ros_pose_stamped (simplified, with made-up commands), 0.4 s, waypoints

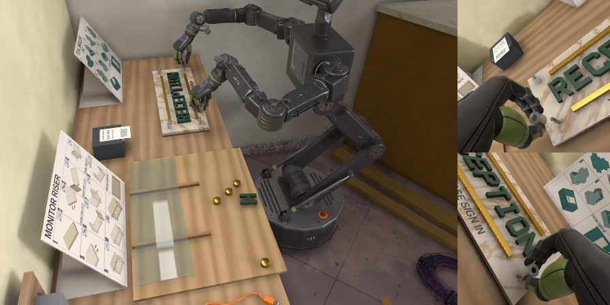R 541 -415 69, 1 0 -100, 88 48 1, 12, tips 15 33 124, 24 59 125, 6 61 125, -10 43 56, -22 42 51. L 530 64 105, 0 0 -100, -100 0 0, 11, tips 15 -33 124, 24 -59 125, 6 -59 125, -10 -43 55, -22 -42 50. Base. Camera 713 1366 984, -17 -74 -65, -98 21 1
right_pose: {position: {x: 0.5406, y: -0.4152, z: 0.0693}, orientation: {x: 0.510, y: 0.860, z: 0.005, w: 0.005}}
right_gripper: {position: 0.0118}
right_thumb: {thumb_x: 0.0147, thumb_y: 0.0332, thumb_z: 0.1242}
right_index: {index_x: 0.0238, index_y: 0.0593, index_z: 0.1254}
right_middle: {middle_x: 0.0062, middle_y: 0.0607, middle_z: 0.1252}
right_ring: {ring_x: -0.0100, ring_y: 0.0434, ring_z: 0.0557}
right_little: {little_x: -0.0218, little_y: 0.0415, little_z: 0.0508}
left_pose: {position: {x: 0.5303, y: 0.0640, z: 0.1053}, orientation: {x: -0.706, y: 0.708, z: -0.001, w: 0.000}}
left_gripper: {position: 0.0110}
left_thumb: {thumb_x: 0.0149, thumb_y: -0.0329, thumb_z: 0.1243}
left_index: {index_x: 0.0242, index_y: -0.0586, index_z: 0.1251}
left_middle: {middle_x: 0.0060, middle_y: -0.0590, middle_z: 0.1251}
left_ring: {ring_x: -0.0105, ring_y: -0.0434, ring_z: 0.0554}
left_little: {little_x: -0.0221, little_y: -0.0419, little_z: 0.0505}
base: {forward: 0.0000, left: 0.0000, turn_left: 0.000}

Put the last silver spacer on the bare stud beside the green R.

right_pose: {position: {x: 0.5398, y: -0.4156, z: 0.0585}, orientation: {x: 0.510, y: 0.860, z: 0.005, w: 0.005}}
right_gripper: {position: 0.0000}
right_thumb: {thumb_x: 0.0167, thumb_y: 0.0498, thumb_z: 0.1184}
right_index: {index_x: 0.0225, index_y: 0.0509, index_z: 0.1225}
right_middle: {middle_x: 0.0063, middle_y: 0.0528, middle_z: 0.1222}
right_ring: {ring_x: -0.0102, ring_y: 0.0437, ring_z: 0.0555}
right_little: {little_x: -0.0214, little_y: 0.0415, little_z: 0.0508}
left_pose: {position: {x: 0.5303, y: 0.0641, z: 0.1054}, orientation: {x: -0.706, y: 0.708, z: -0.001, w: 0.000}}
left_gripper: {position: 0.0000}
left_thumb: {thumb_x: 0.0173, thumb_y: -0.0498, thumb_z: 0.1190}
left_index: {index_x: 0.0222, index_y: -0.0492, index_z: 0.1215}
left_middle: {middle_x: 0.0056, middle_y: -0.0515, middle_z: 0.1216}
left_ring: {ring_x: -0.0107, ring_y: -0.0437, ring_z: 0.0551}
left_little: {little_x: -0.0216, little_y: -0.0415, little_z: 0.0508}
